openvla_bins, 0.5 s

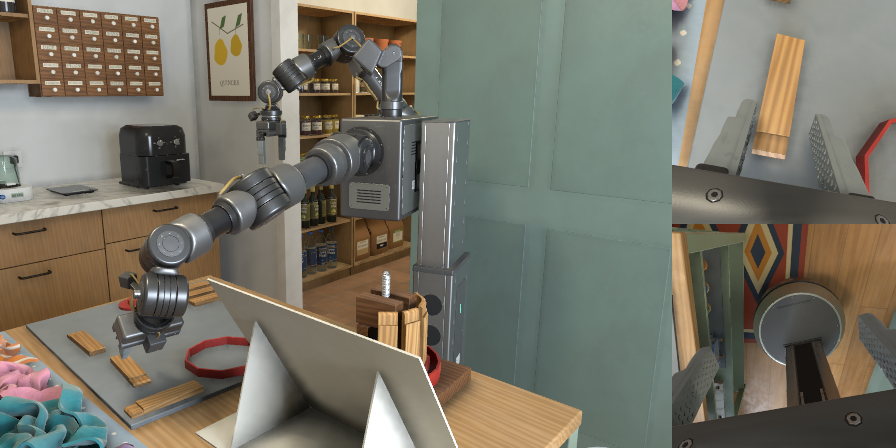R -205 -212 1859, 0 97 22, 42 -20 88, 110. L -381 239 1110, -44 58 69, 78 -14 61, 43. Base. Camera 563, 0 -97 -22

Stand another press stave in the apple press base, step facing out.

128 128 128 128 128 128 255 121 147 139 130 126 129 99 128 128 128
